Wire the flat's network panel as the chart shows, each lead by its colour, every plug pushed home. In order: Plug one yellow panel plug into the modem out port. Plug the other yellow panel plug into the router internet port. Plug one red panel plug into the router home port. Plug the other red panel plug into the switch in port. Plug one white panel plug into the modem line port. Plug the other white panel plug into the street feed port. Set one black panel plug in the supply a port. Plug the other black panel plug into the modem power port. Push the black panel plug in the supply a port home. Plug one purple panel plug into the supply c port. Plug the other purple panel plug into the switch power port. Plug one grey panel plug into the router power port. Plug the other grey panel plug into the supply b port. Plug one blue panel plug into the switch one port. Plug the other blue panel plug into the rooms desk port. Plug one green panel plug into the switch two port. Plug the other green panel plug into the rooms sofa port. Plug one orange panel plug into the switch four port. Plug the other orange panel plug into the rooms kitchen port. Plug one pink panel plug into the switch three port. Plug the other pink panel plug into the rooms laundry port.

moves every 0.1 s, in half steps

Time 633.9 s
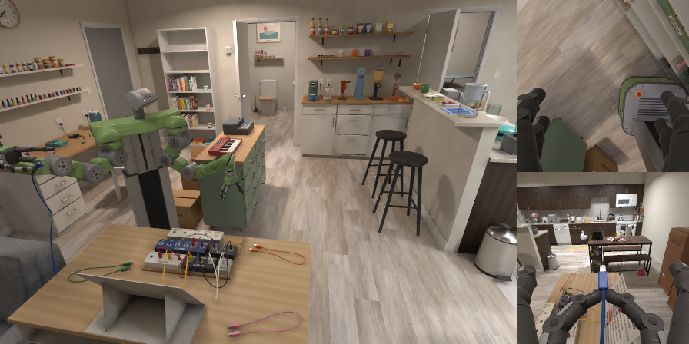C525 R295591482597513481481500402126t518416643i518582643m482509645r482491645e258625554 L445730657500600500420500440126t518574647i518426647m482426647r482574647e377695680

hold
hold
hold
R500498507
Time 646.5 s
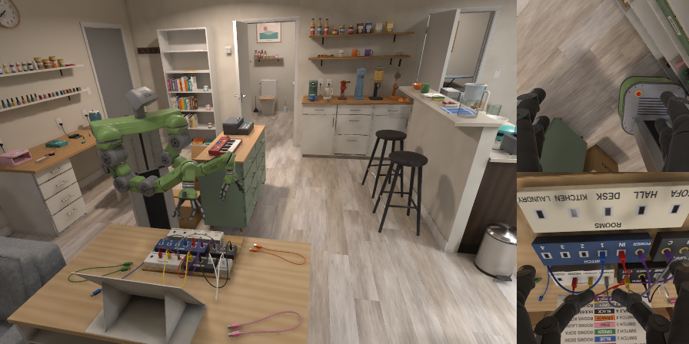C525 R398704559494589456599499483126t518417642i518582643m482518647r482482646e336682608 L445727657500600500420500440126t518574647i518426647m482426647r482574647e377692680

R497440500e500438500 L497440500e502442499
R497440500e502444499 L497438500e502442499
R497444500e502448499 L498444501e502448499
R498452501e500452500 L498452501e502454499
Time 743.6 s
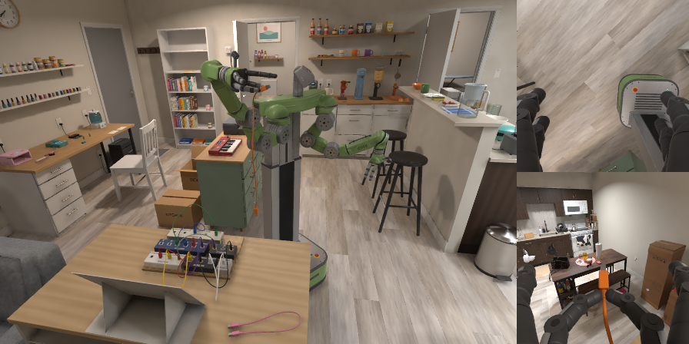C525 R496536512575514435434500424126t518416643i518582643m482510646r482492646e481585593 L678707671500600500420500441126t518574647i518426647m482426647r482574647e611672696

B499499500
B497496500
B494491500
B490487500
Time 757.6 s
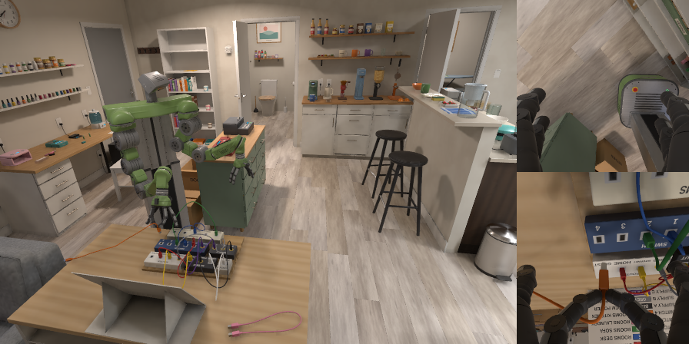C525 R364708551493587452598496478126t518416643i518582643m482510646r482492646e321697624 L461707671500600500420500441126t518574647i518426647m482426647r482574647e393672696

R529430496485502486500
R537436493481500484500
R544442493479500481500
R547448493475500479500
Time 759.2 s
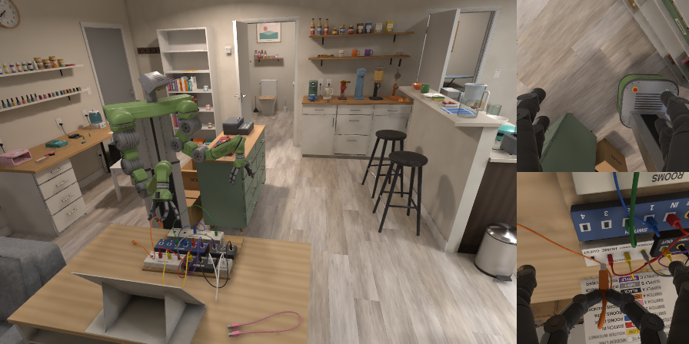C525 R367703550496586448597492479126t518416643i518582643m482510646r482492646e323696623 L461707671500600500420500441126t518574647i518426647m482426647r482574647e393672696

R466574507515502514500e481518508
R477576506509500509500e478522514
R487572502505500504500e480520514
R494562502e485520513 Le502500499
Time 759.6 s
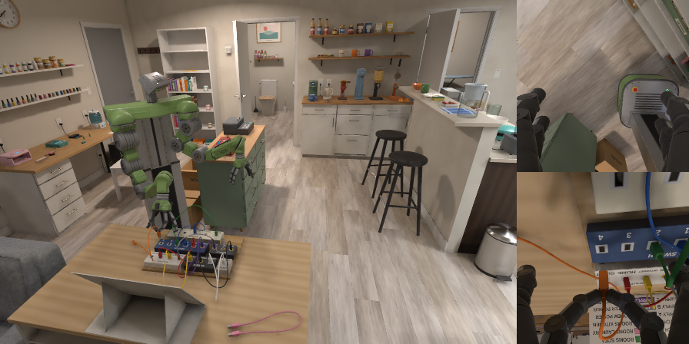C525 R362718551490588454598499478126t518416643i518582643m482510646r482492646e319700625 L461707671500600500420500441126t518574647i518426647m482426647r482574647e393672696

R498546501
R500532500
R498518501
hold
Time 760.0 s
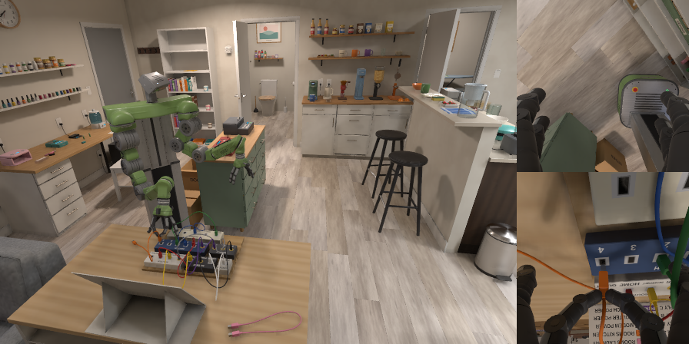C525 R363724551491588454598499478126t518416643i518582643m482510646r482492646e317702627 L461707671500600500420500441126t518574647i518426647m482426647r482574647e393672696

hold
hold
hold
hold
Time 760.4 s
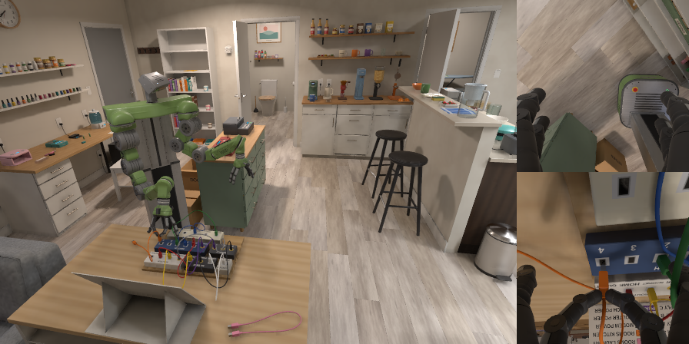C525 R363724551491588454598499478126t518416643i518582643m482510646r482492646e317702627 L461707671500600500420500441126t518574647i518426647m482426647r482574647e393672696

hold
hold
hold
R498500504504498499500
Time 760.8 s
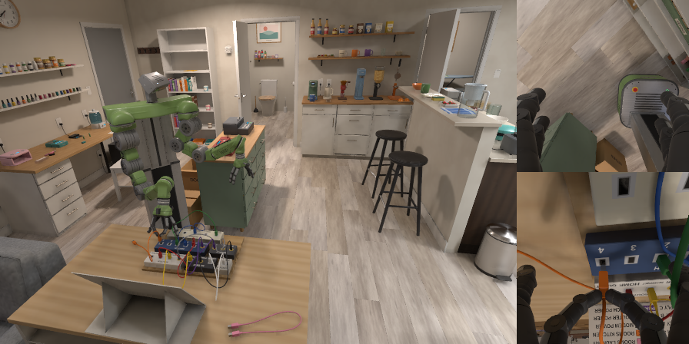C525 R363724551491588454598499478126t518416643i518582643m482510646r482492646e317702627 L461707671500600500420500441126t518574647i518426647m482426647r482574647e393672696

R499502506509496499500
R498504504507496500500
R498504501
R497506502
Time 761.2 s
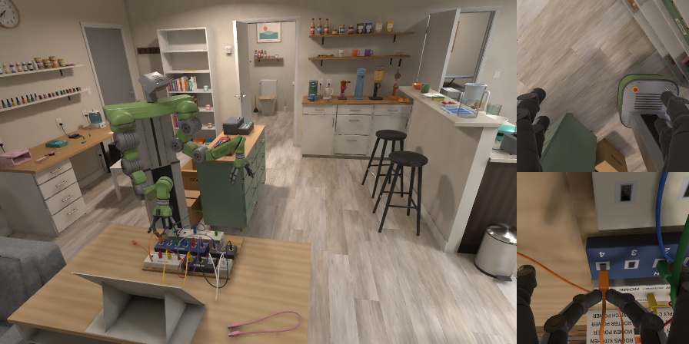C525 R363725552492590458598499480126t518416643i518582643m482510646r482492646e317702627 L461707671500600500420500441126t518574647i518426647m482426647r482574647e393672696

R498506501
R498508501
R498508501
R497508502
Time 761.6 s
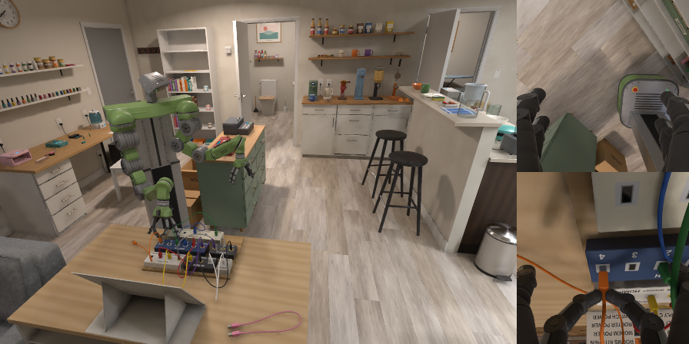C525 R363726552492590457598499480126t518416643i518582643m482510646r482492645e317702627 L461707671500600500420500441126t518574647i518426647m482426647r482574647e393672696

R498510501
R498512501
hold
hold
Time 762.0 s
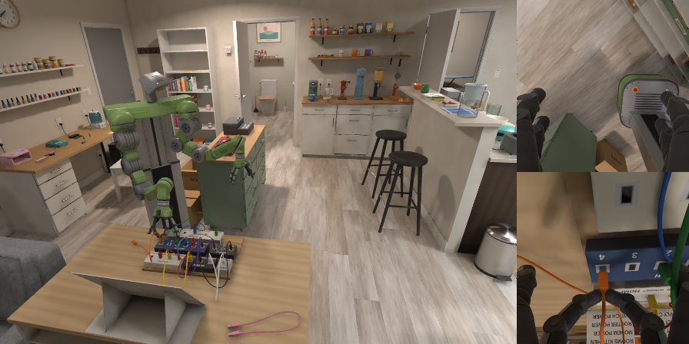C525 R363726552492590456598499480126t518416643i518582643m482509645r482492645e317702627 L461707672500600500420500441126t518574647i518426647m482426647r482574647e393672696

hold
R497508500503496500500
R496508498503492500500
R494508499503488500500
R494504499502488499500
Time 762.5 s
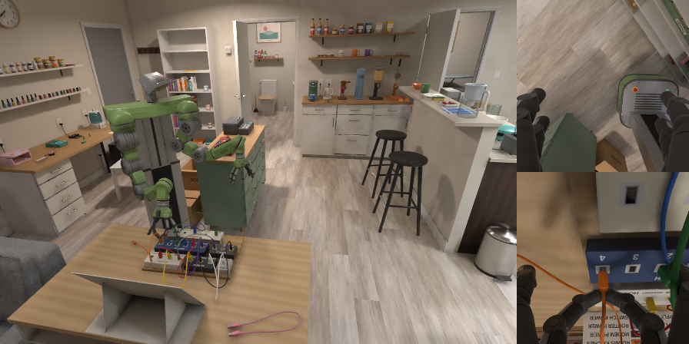C525 R362727552494590457599500485126t518416643i518582643m482509645r482492645e316702628 L461707671500600500420500441126t518574647i518426647m482426647r482574647e393672696

R498502501500500500500
R501502502500514500500
R503504500500520500500
R502504499502516499500
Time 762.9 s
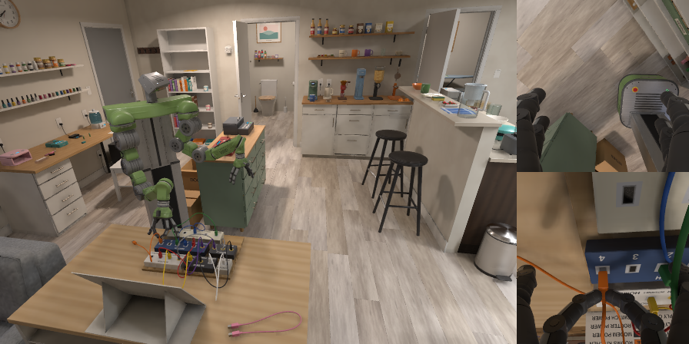C525 R363727552491590457598499479126t518416643i518582643m482509645r482492645e317702627 L461707671500600500420500441126t518574647i518426647m482426647r482574647e393672696

R498506501500502500500
R496506501500490500500
R494508502
R496508501502494499500
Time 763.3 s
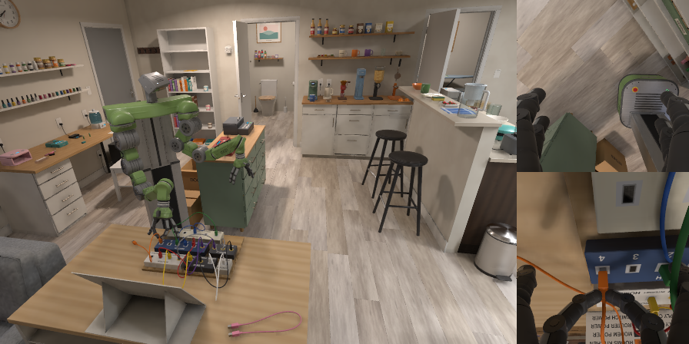C525 R363728552492590457598499481126t518416643i518582643m482509645r482492645e316702627 L461707671500600500420500441126t518574647i518426647m482426647r482574647e393672696

hold
R498508501
hold
hold
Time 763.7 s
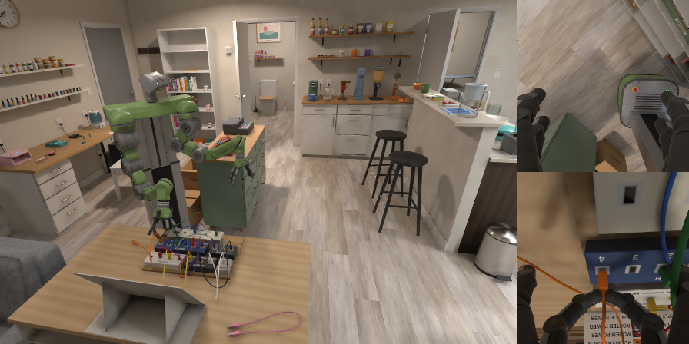C525 R363728552493590457598499482126t518416643i518582643m482509645r482492645e316702628 L461707671500600500420500441126t518574647i518426647m482426647r482574647e393672696

R497508500503500500500
R497510500
R498514501
R497518502
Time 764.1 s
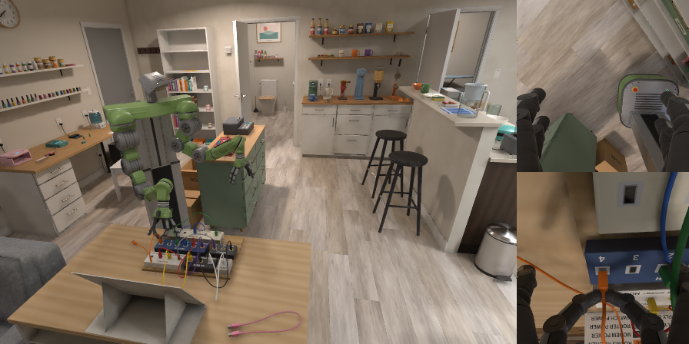C525 R363728552493590457598499482126t518416643i518582643m482509645r482492645e316702628 L461707672500600500420500441126t518574647i518426647m482426647r482574647e393672696

R497520502
R498520501
R498520501
R498524501
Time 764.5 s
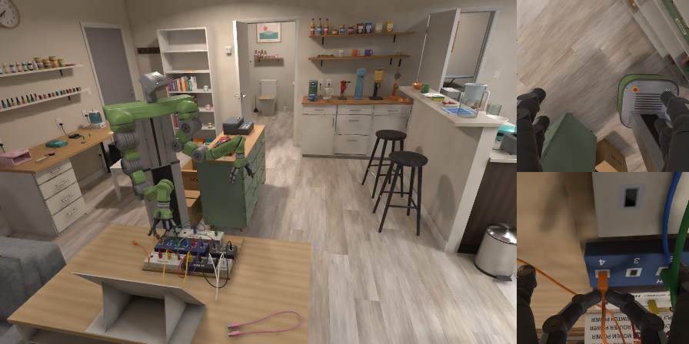C525 R363729552493590456598499482126t518416643i518582643m482509645r482491645e316703628 L461707672500600500420500441126t518574647i518426647m482426647r482574647e393672696

R498528501
R498530501
hold
R497530502
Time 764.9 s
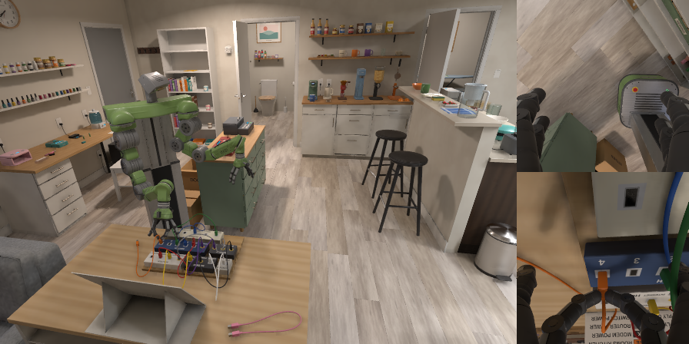C525 R363729552493589455598499481126t518416643i518582643m482509645r482491644e316703628 L461707672500600500420500441126t518574647i518426647m482426647r482574647e393672696

hold
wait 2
R498524501
R498516501
R498510501
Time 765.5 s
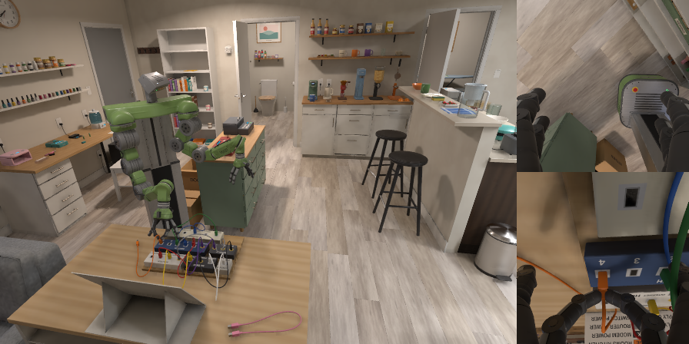C525 R363729552493589455598499482126t518416643i518582643m482509645r482491644e316703628 L461707672500600500420500441126t518574647i518426647m482426647r482574647e393672696

R498506501
R497504502
hold
hold
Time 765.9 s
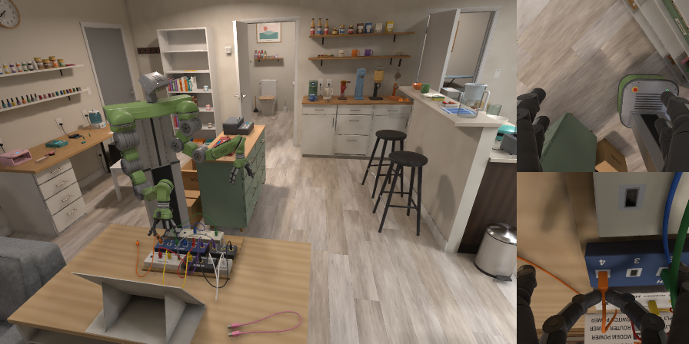C525 R363729552493590457598499482126t518416643i518582643m482509645r482492645e316703628 L461707671500600500420500441126t518574647i518426647m482426647r482574647e393672696

hold
Rt500501500m500504499r500497499
Rt500500499m500515499r500486499
Rm500513498r500488498
Rm500514500r500485499
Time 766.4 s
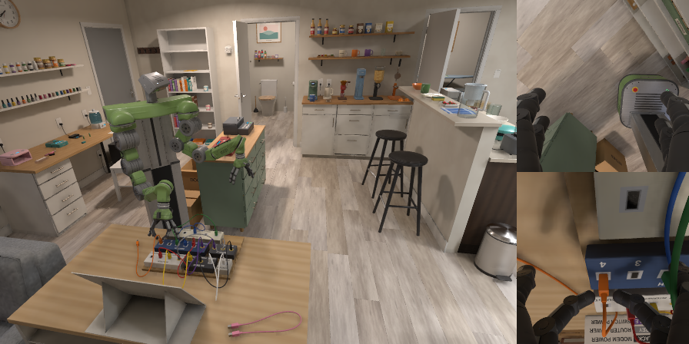C525 R362730552492590458598500482126t518417642i518582643m482521643r482481643e316703628 L461707671500600500420500441126t518574647i518426647m482426647r482574647e393672696

Rm500502502r500496502
Rm500496503r500502503
Rr500505503
Rt500500501m500495501
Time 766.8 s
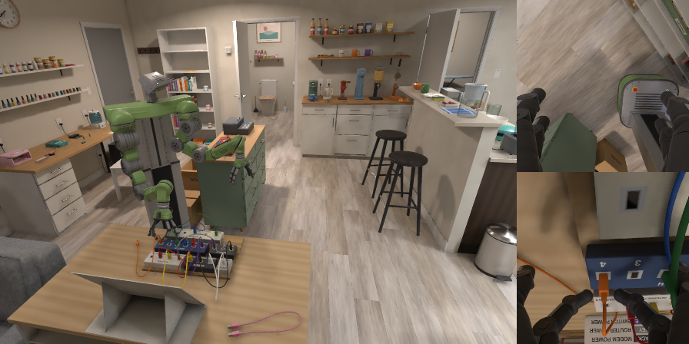C525 R362730552493590458598500482126t518416642i518582643m482520646r482480646e316703628 L461707671500600500420500441126t518574647i518426647m482426647r482574647e393672696

Rt500501501
hold
Rr500501500
hold
R500496503e497488502
R500484507t500499500e500488503
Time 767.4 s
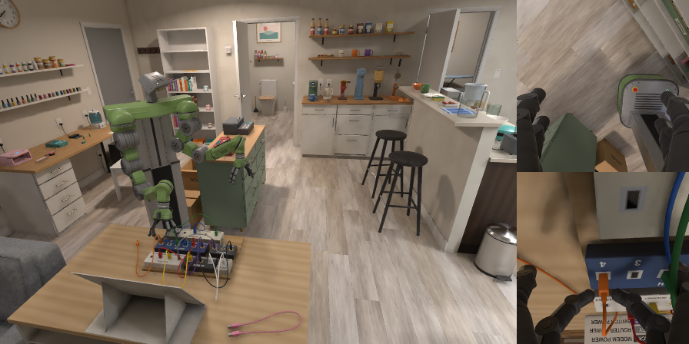C525 R362730552493590458598500482126t518418643i518582643m482518647r482482646e316702628 L461707671500600500420500441126t518574647i518426647m482426647r482574647e393672696

R502466516
R503450528
R503434532
R505434531
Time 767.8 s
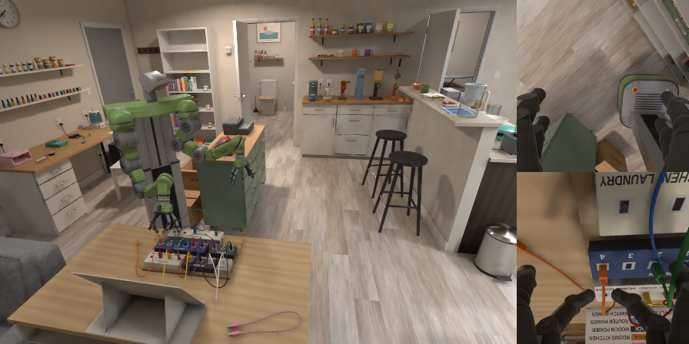C525 R363720557493590457598499482126t518416643i518582643m482518647r482482646e316699628 L461707671500600500420500441126t518574647i518426647m482426647r482574647e393672696

R504442526
R502454520
R500466517
R500480510
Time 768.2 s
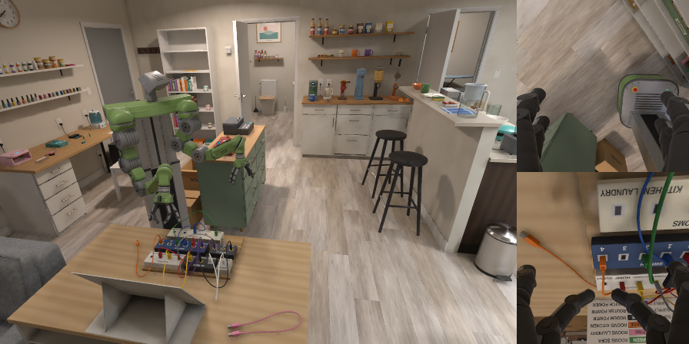C525 R364710561493590457598499482126t518416643i518582643m482518647r482482646e318696628 L461707671500600500420500441126t518574647i518426647m482426647r482574647e393672696

hold
hold
hold
hold
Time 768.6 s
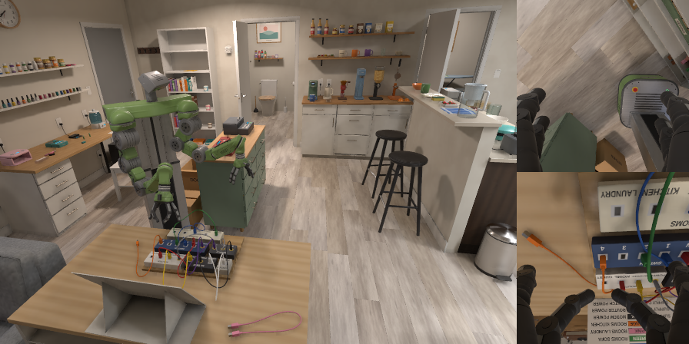C525 R364709562493590458598500482126t518416643i518582643m482518647r482482646e318695628 L461707671500600500420500441126t518574647i518426647m482426647r482574647e393672696

R498496501e498494501 L498494501
R498486501e497482502 L498484501e500486500
R498472501e498468501 L498470501e500472500
R498458501e500456500 L497458502e500460500
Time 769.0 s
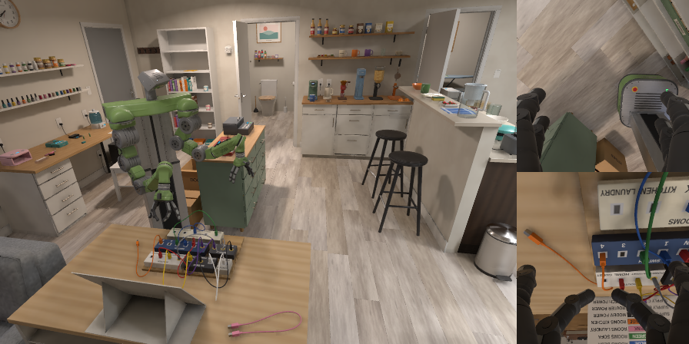C525 R364707562493590458598500482126t518416643i518582643m482518647r482482646e318692628 L461704671500600500420500441126t518574647i518426647m482426647r482574647e393669696

R498446501e502448499 L497446502e500448500
R498436501e503444498 L497438500e502440499
R497442500e503446498 L497442500e502444499
R496448501e500450500 L497448500e502450499
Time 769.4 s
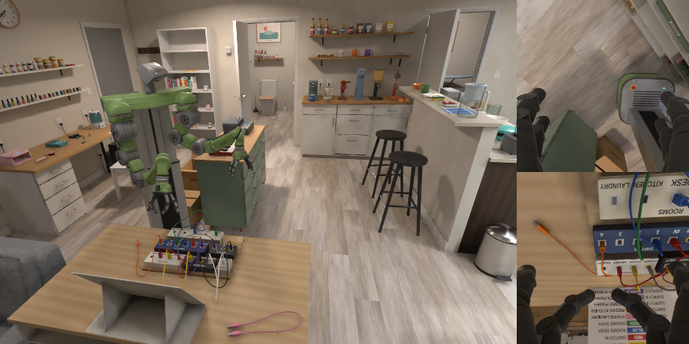C525 R364695562493590458598500482126t518416643i518582643m482518647r482482646e319681628 L461693671500600500420500441126t518574647i518426647m482426647r482574647e393658696

R497452502e500452500 L498450501e502452499
R498452501e500454500 L498452501e500452500
R498454501e500454500 L498454501e500454500
R498454501e500454500 L498452501e502454499
